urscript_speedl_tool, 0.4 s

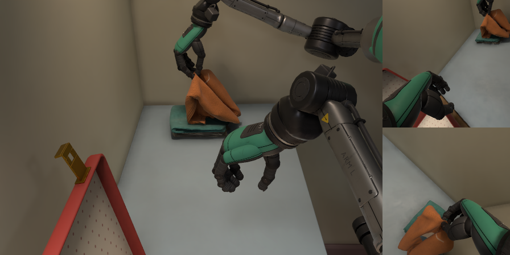R -8 454 1023, 26 97 1, -96 26 -6, 0, tips 17 45 121, 23 58 126, 5 55 124, -13 51 122, -27 53 109. L 77 427 516, 5 100 8, 88 -1 -48, 29, tips 15 -25 124, 21 -69 125, 4 -69 125, -13 -69 122, -27 -71 109. Base. Camera 630, -3 53 85, 100 5 0

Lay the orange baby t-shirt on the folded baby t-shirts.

speedl(in_tool([-0.005, 0.047, 0.022, 0.08, 0.01, 0.05]), a=5) # right
rq_move(255) # right
set_thumb([0.000, 0.000, 0.000]) # right
set_index([0.000, 0.000, 0.000]) # right
set_middle([0.000, 0.000, 0.000]) # right
set_ring([0.000, 0.000, 0.000]) # right
set_little([0.000, 0.000, 0.000]) # right
speedl(in_tool([0.000, 0.000, 0.000, 0.00, 0.00, 0.00]), a=5) # left
rq_move(178) # left
set_thumb([0.000, 0.000, 0.000]) # left
set_index([0.000, 0.000, 0.000]) # left
set_middle([0.000, 0.000, 0.000]) # left
set_ring([0.000, 0.000, 0.000]) # left
set_little([0.000, 0.000, 0.000]) # left
set_base([0.000, 0.000, 0.000])
